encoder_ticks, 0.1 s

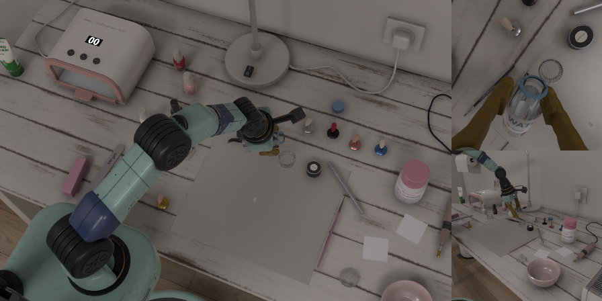R joints 24 58 75 9 28 -143, 472 -162 822, 33 -6 -94, -88 -37 -29, 36. Torso joints 698. Camera -107 -444 1995, 39 27 -88, 41 -91 -10
2318,2707,2905,2156,2364,426,36,698

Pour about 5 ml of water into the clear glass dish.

2334,2740,2845,2187,2449,429,33,698
